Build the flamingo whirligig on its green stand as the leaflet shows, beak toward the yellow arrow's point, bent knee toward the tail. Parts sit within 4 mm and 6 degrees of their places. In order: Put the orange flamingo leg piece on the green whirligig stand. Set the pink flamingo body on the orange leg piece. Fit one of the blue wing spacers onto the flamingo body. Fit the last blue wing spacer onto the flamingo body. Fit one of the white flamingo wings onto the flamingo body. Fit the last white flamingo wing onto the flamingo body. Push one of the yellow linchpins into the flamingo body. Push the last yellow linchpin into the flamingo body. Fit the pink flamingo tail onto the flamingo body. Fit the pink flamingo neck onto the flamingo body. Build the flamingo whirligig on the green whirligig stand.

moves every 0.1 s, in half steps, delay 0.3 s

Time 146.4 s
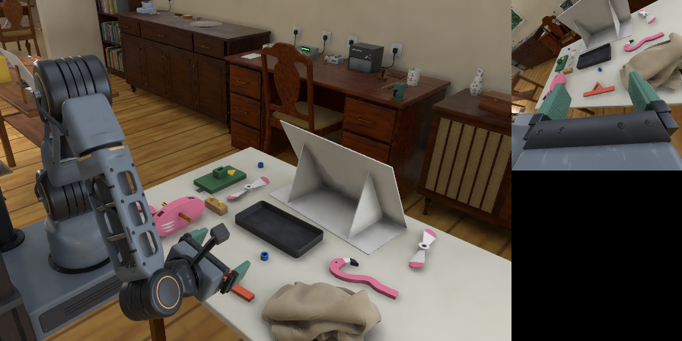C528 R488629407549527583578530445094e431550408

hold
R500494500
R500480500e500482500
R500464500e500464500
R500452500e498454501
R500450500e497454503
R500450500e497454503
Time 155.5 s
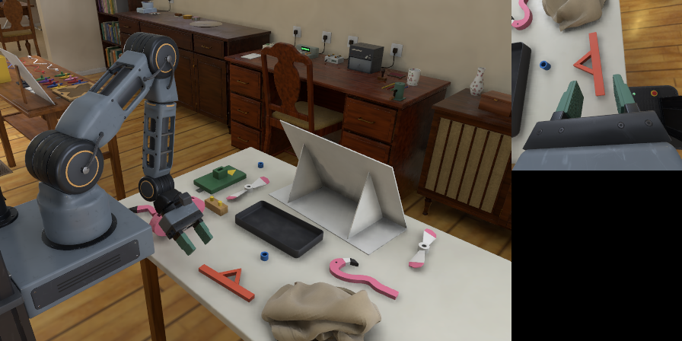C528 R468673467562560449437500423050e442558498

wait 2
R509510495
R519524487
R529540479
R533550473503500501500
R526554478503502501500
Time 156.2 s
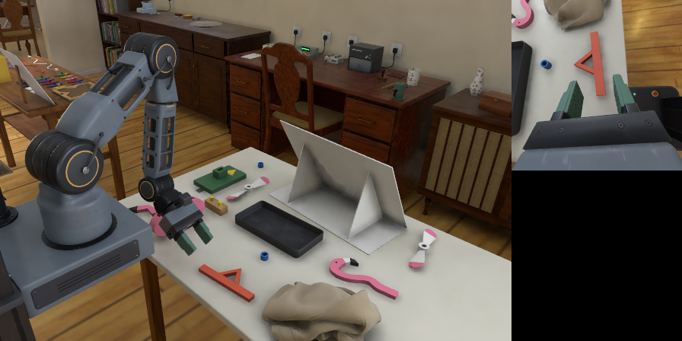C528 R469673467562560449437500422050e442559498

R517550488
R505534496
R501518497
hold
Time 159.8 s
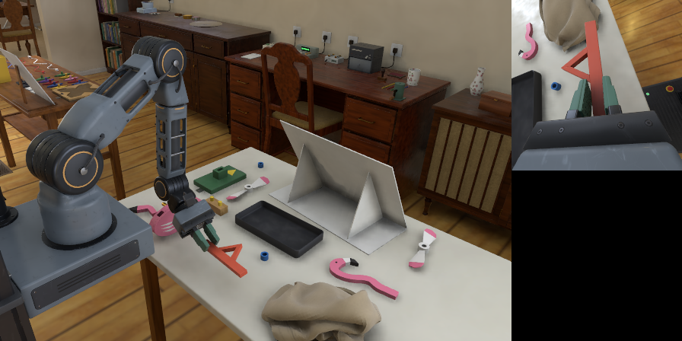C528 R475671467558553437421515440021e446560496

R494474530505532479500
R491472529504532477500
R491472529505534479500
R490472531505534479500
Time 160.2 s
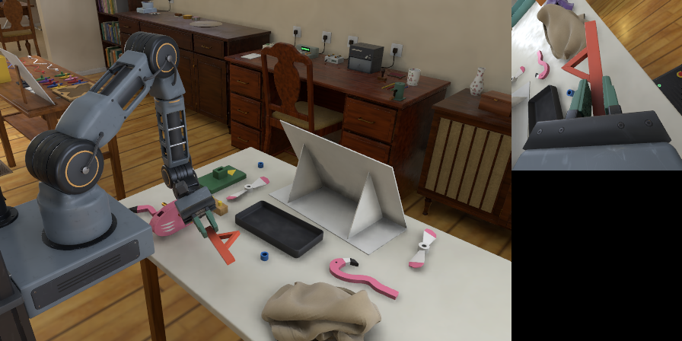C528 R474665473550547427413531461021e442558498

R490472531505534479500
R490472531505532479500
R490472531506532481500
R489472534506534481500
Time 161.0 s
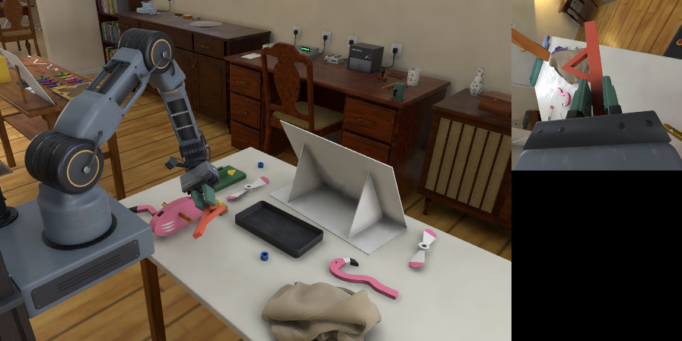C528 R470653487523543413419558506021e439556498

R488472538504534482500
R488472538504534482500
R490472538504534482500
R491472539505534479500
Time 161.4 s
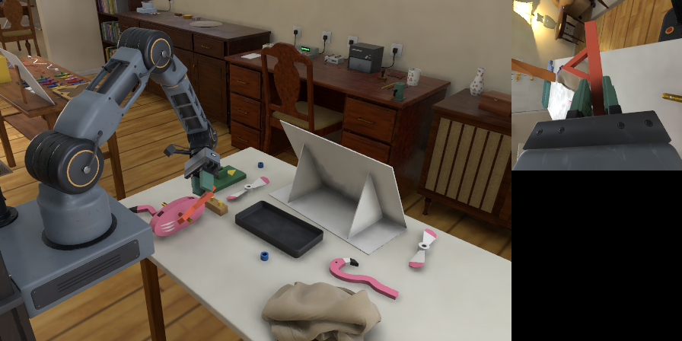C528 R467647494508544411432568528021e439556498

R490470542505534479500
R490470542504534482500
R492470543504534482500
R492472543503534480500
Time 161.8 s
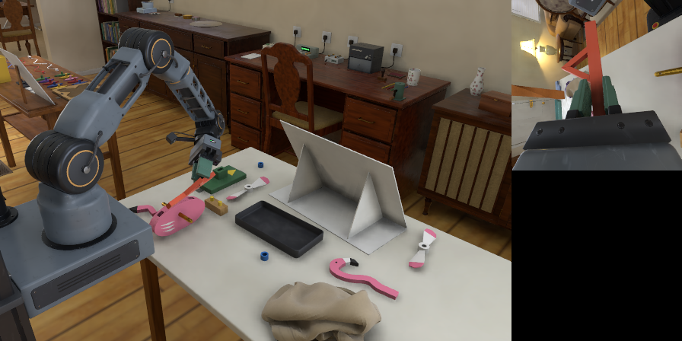C528 R465641503492547412451575545021e439556498

R493470545503534480500
R493470545503534480500
R495470544504534482500
R496472546504534482500
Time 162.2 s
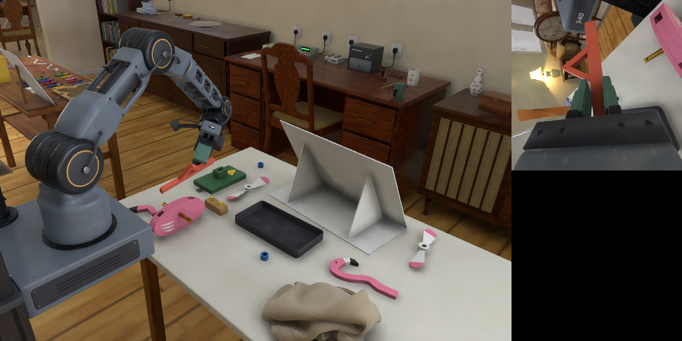C528 R463635512477552418475579557021e440556497

R494472549504534482500
R494472549504534482500
R494472549504534482500
R494472549504534482500
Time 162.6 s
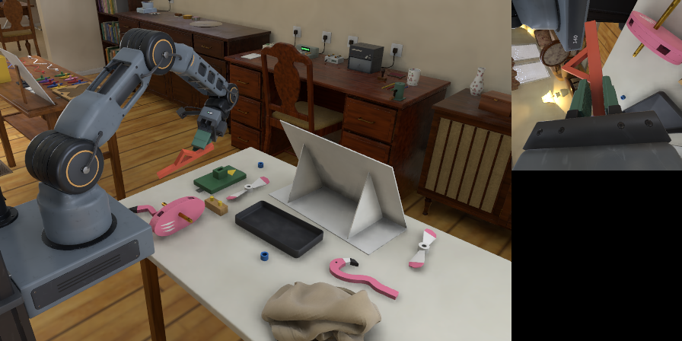C528 R462628522466558426501579562021e440556497

R495472551504534482500
R496470553504536482500
R495470551504536482500
R495472551504536482500
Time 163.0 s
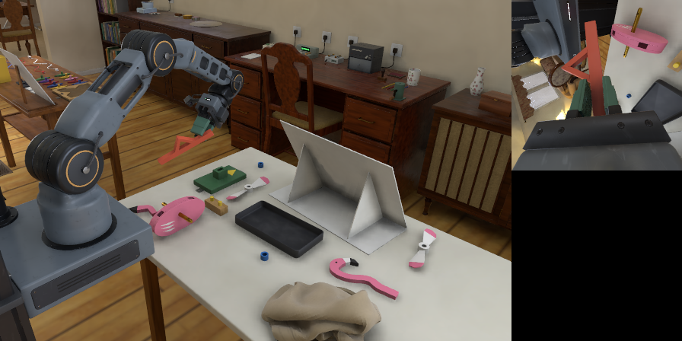C528 R461622532457565438527575560021e441557498

R496472553504534482500
R496470553505534483500
R496470553505534483500
R498470552505536483500
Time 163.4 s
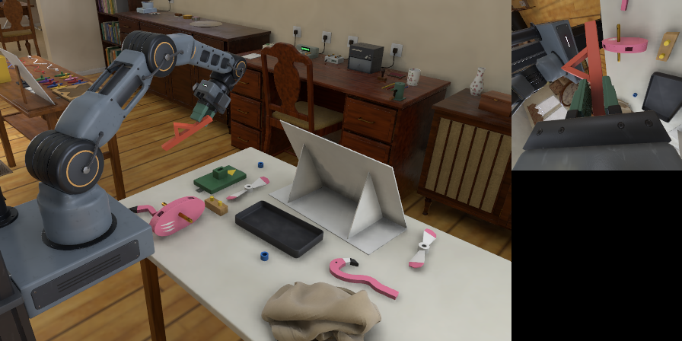C528 R460616543452573452552568552021e441558498

R498470554504536482500
R499468551505536483500
R499470549505534483500
R499472545503532484500
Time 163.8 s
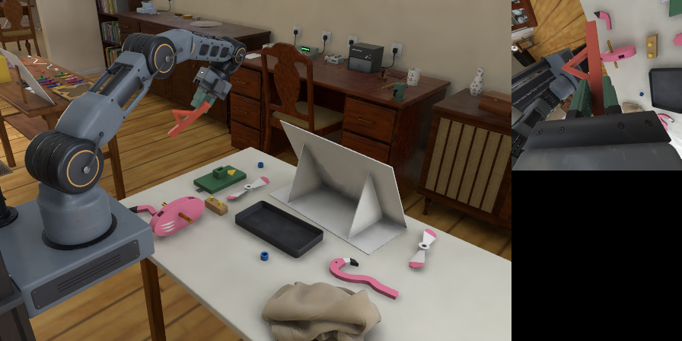C528 R459610554451580466571559538021e440559500

R500478534502524489500
R500484523504516492500
R500494511502508495500
R499498504
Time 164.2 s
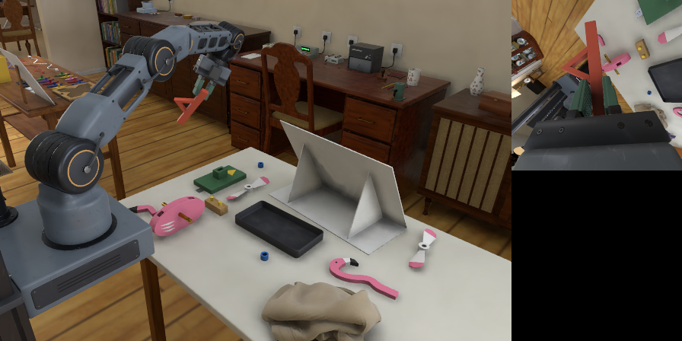C528 R459603565454587480585549519021e440561501

hold
hold
B501500499
B507500494
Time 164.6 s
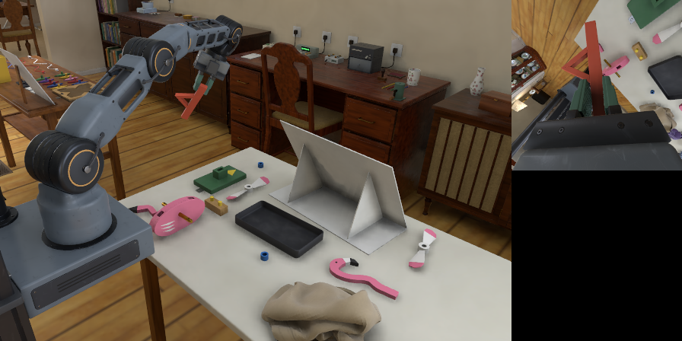C528 R459601568457589485588545513021e439562502

B518500485
B532499473
R507502502 B545498462
B554498455
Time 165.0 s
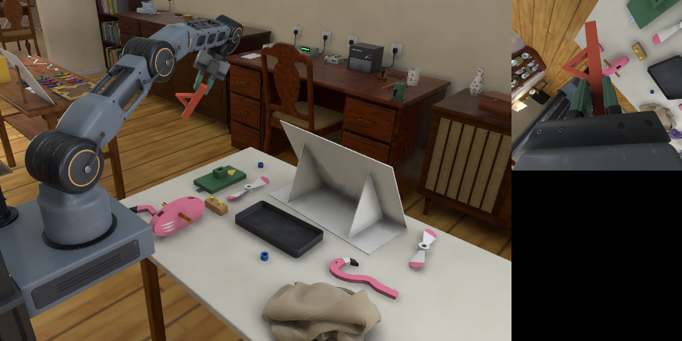C528 R460601568457589485588545513021e440562503

B561497452
B564497448
B564497447
R501500497 B562497451
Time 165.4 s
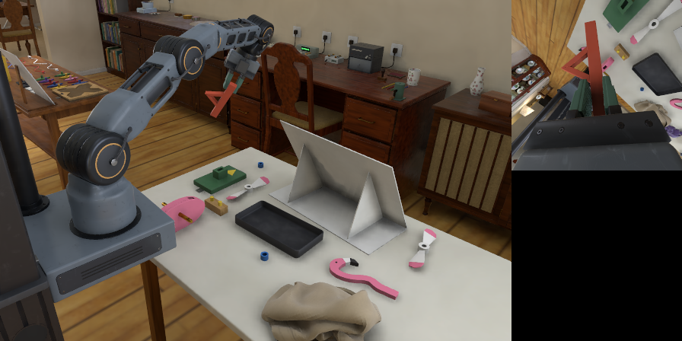C528 R486601572455589489589545504021e460562509

B556498455
B547498463
B536499472
B523499482
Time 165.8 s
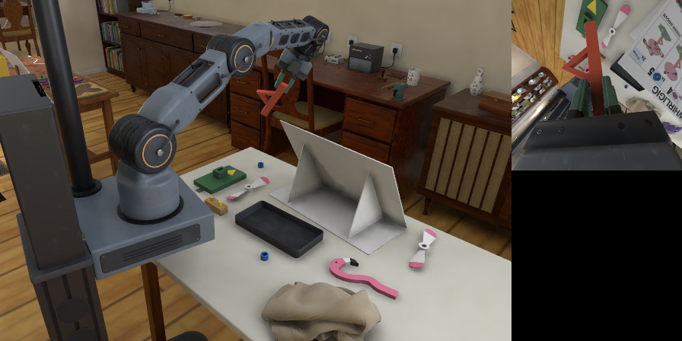C528 R527601574454589496589545491021e491562516

R494498500
hold
hold
hold
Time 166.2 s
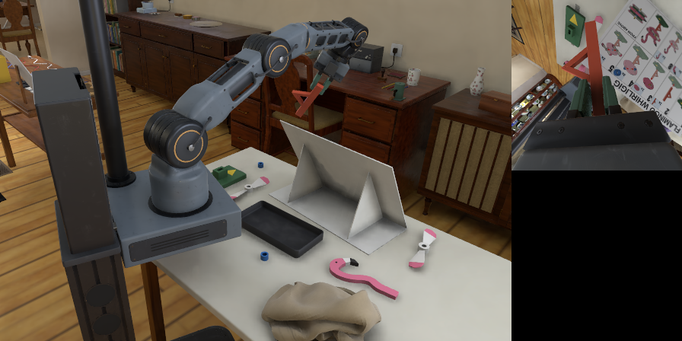C528 R551602572454589500587546483021e509562517

hold
hold
hold
hold
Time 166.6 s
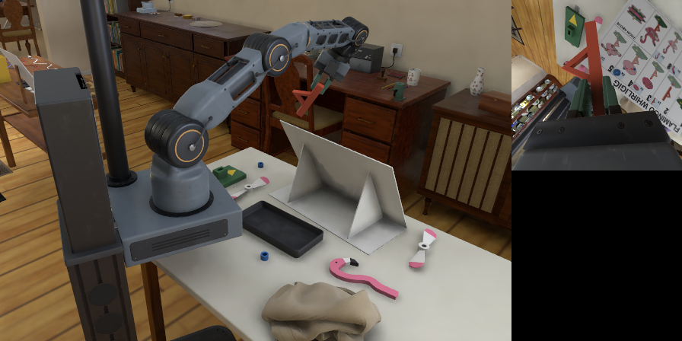C528 R550601573454589500587545483021e509562517

R499498498
R499498496
R499498496
hold
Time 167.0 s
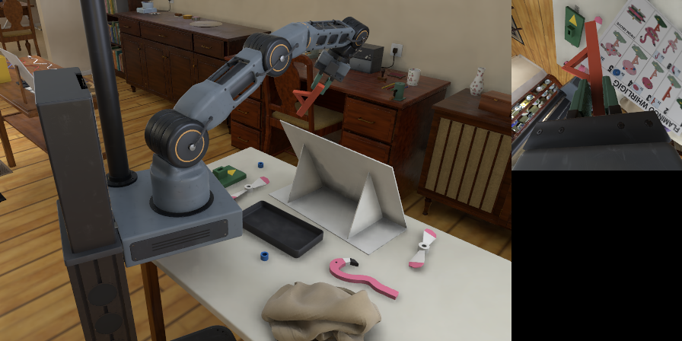C528 R551601573454589500587545483021e509562517

hold
hold
R489506504497496499500
R476512509494490496500
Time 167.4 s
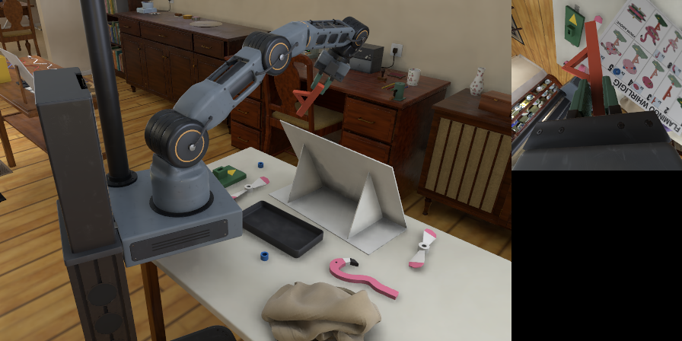C528 R550601572454589500587545483021e509561517

R457520518492484490500
R444528520490478489500
R435532521489474487500
R431536521486470486500
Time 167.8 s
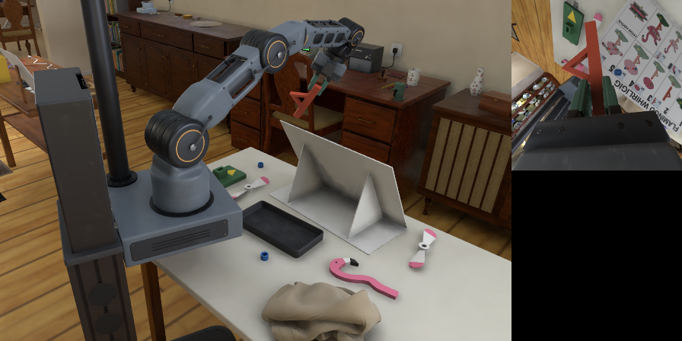C528 R547603573456590496589543486021e508560518

R427536520486470484500
R427536520488470483500
R428536518489470483500
R427538516489472483500
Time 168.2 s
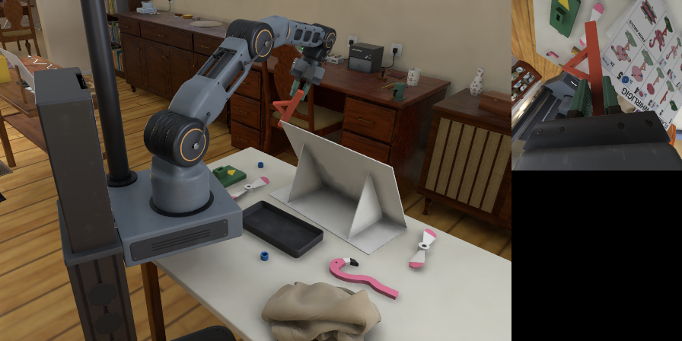C528 R533610578467592480594534500021e498554522

R426538514488472483500
R426536512488470485500
R424538513490470484500
R423538511490470484500
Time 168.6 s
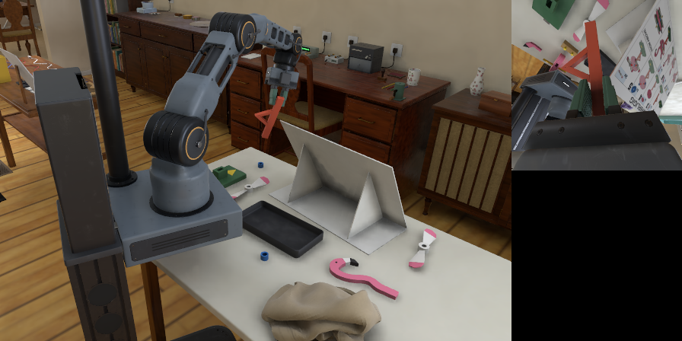C528 R518618582485593467596522518021e488551526

R424538508489470483500
R426538508492470484500
R424538508492470484500
R424538508492470484500
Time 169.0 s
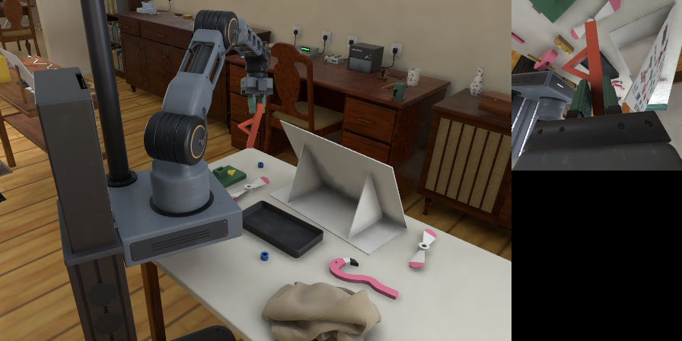C528 R502626584504591458592514537021e477550530

R424538506492470484500
R425536506492470484500
R436530504493474486500
R448524504494480489500
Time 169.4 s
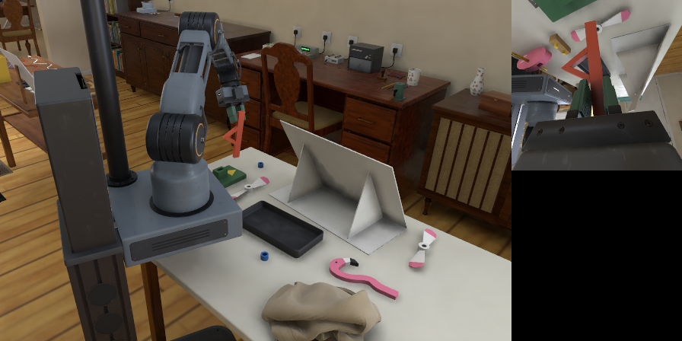C528 R486634586524586455583505556021e466551534

R467516502497486492500
R481508500499492496500
R492502501
hold
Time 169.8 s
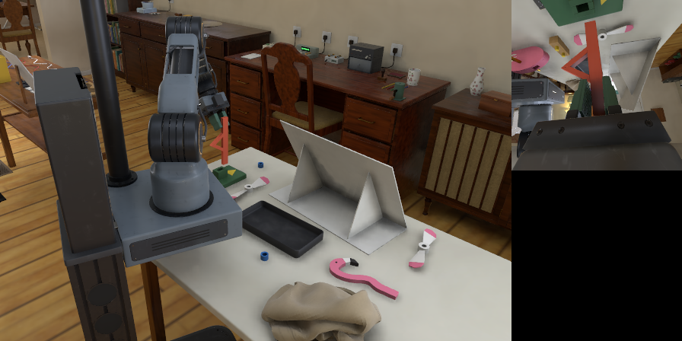C528 R473641587540581457572501569021e456555537

hold
R502500499
R500500500499500498500
hold
R500500500
hold
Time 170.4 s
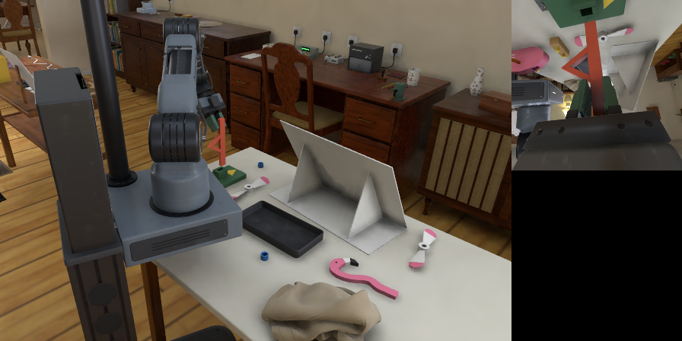C528 R472641587542580457571501571021e454555538

hold
R494510502
R486518503503500501500
R486520503
R492512501
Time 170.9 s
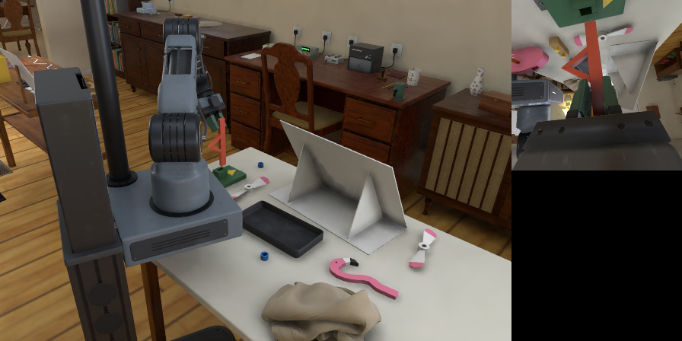C528 R472641587543580457571500571021e454556538

R496506499
hold
R500500500
hold
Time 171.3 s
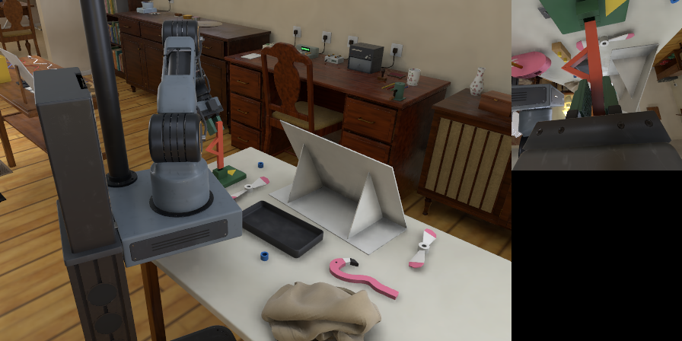C528 R469645588542580458571500571021e453557539

hold
hold
hold
R500500500500502500500
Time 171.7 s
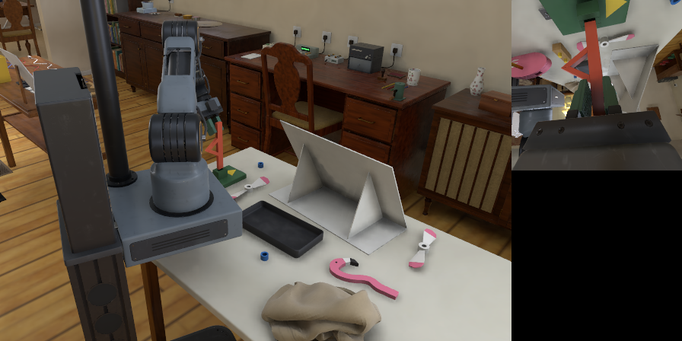C528 R469645588542580458571500571021e453557539

hold
R498504501
R497508499
R499512498
R500512500
R500512500
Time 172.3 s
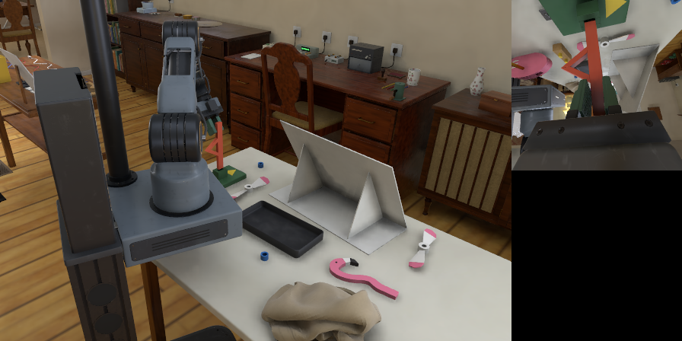C528 R469645588542580458571500570021e453558539

R500512500
R500512500503500501500
R500510500
R498510501
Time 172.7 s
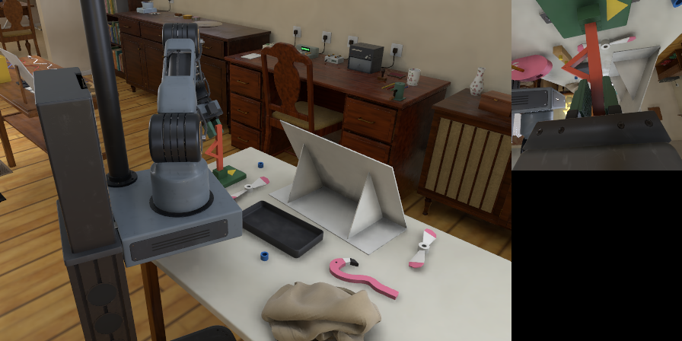C528 R469648588542580457571500570021e453559540

R498512501
R498512501
R501512502
R501512502
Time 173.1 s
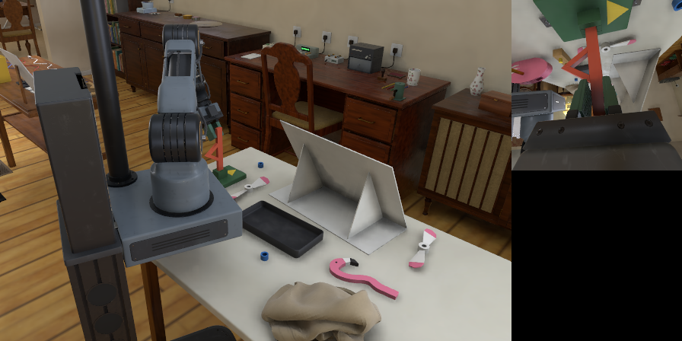C528 R469650588542581458571500570021e453560541

R500512500
R498510501
R498508501
R500500500
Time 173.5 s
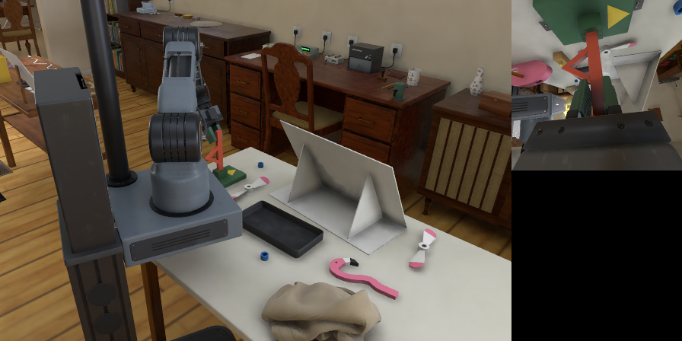C528 R469653588542581458571500570021e453562542

hold
hold
hold
hold
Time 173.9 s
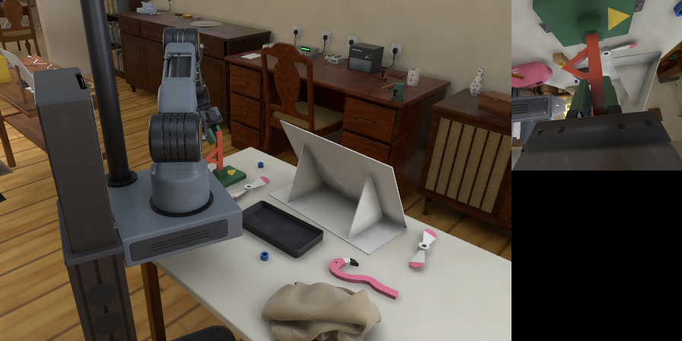C528 R469654588542580458571499570021e453562542

hold
R500500500500500500517
hold
hold
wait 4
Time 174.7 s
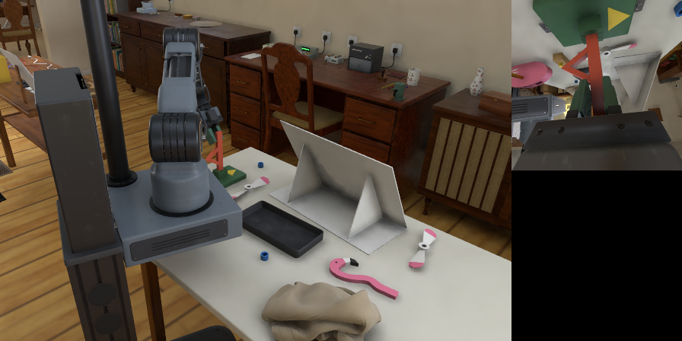C528 R469654588542581458571500570024e453562542

hold
R494494506
R485490516
R475484526
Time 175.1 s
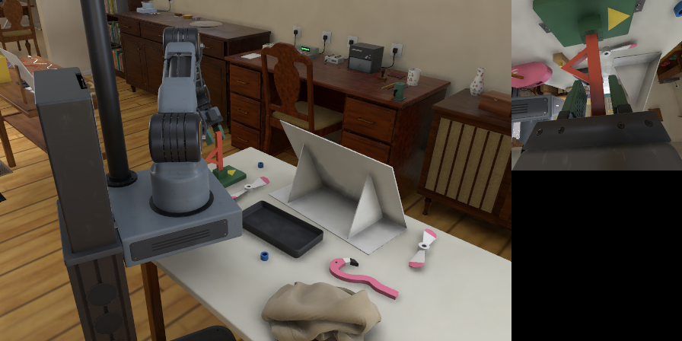C528 R469654588542581458571500570038e453562542

R470480530
R473480527
R481486518
R491492510
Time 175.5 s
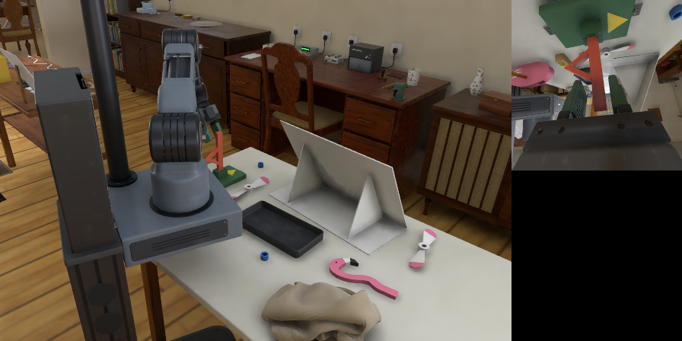C528 R466652591542581458571500570038e451564543

hold
hold
hold
B497500502
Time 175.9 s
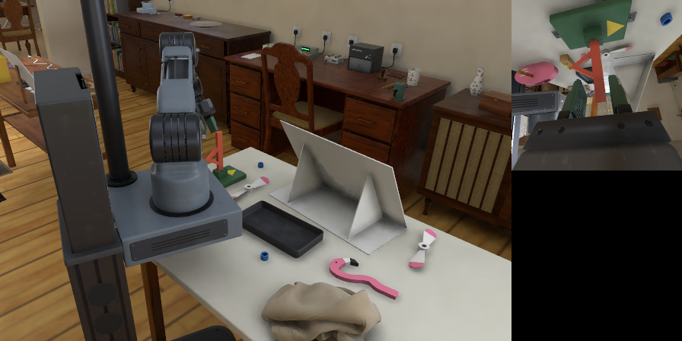C528 R462649595542581458571500570038e449566543

B489500507
B477500514
R495498498 B465500518
B455500521
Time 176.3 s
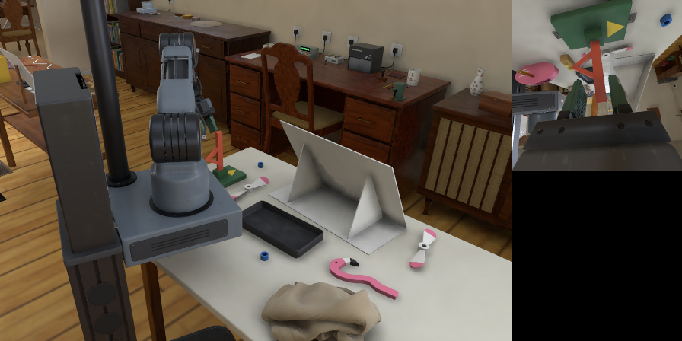C528 R461649595542581458571500571038e449566543

B446499528
R497500499 B439499534
B435499537
B433499539
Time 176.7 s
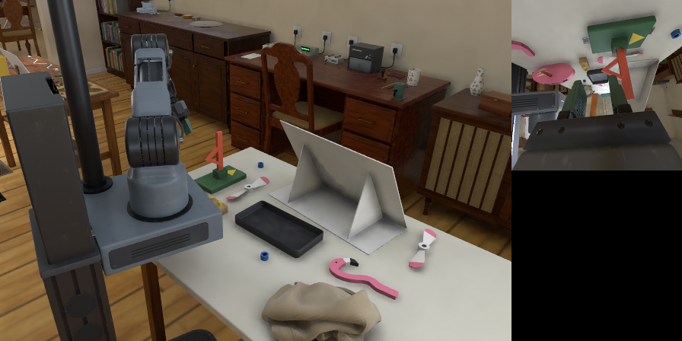C528 R437649589545581462565500576038e432566537

R500498500 B432499542
B435499541
B441499539
B449499534
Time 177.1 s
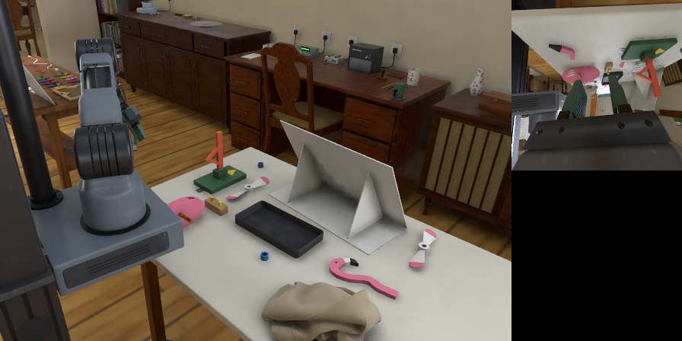C528 R398649574549581467556500583038e400566523

B458500528
B469500520
R504502501 B482501513
R505502502
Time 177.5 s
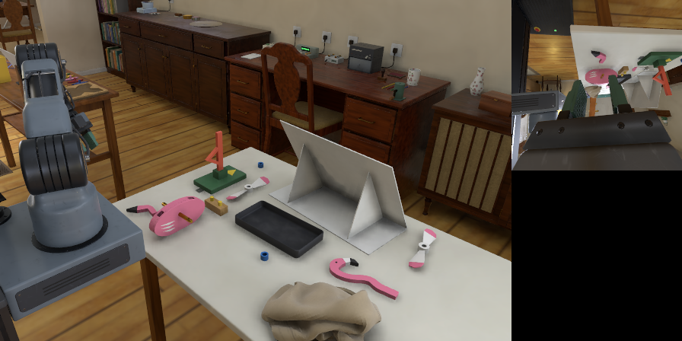C528 R366648557553581473547500589038e372566505

hold
hold
hold
hold
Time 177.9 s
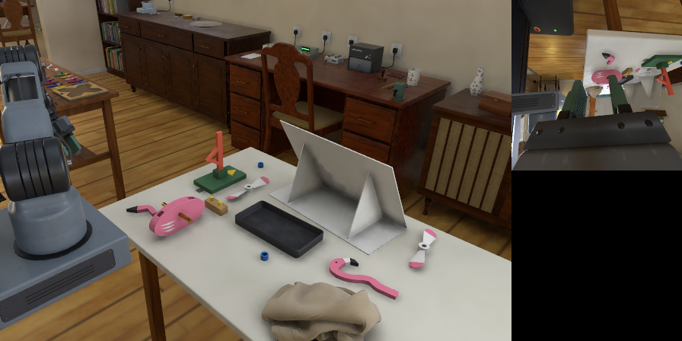C528 R358649552553581474544499590038e363566498

hold
hold
R506500498497494499527 B500500500
R513500495493488498500
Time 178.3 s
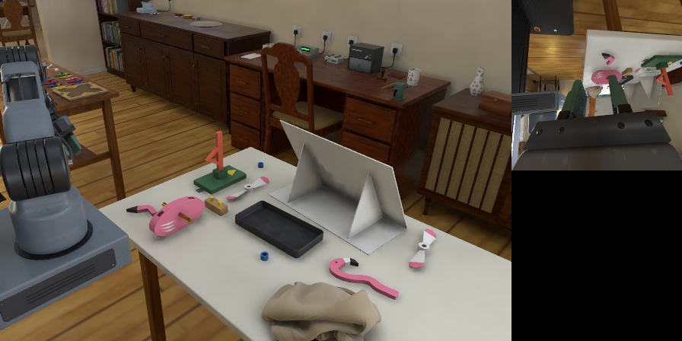C528 R358649552553581474544500590038e363566499

R521500493489482498500
R524500491484476497500
R529500487482472496500
R531500487480468497500
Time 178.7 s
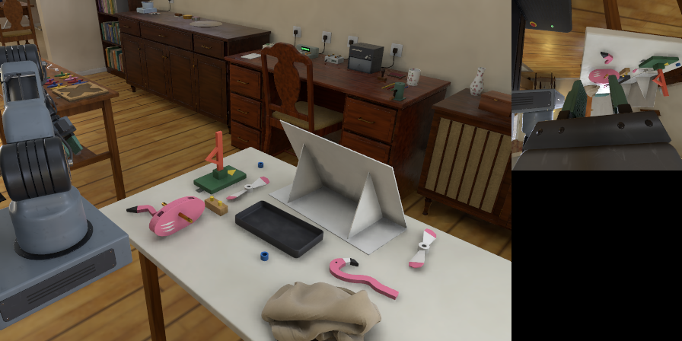C528 R359649551555579475539502592038e363566498

R533502486480468497500
R532502488480468497500
R532502488479468495500
R531502487477468496500
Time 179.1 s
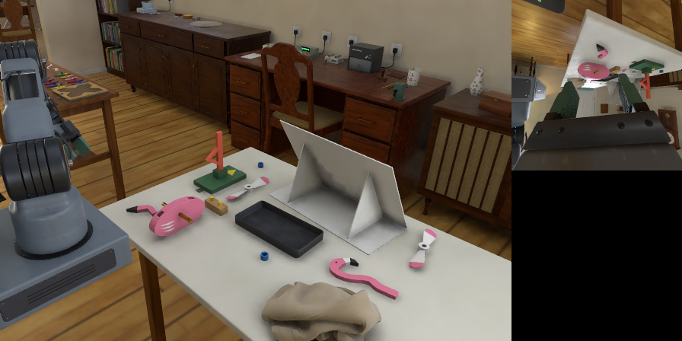C528 R365649548562575477519515597065e364563498

R531502487478468497500
R532500488480468497500
R532500488480468497500
R529502487479470495500
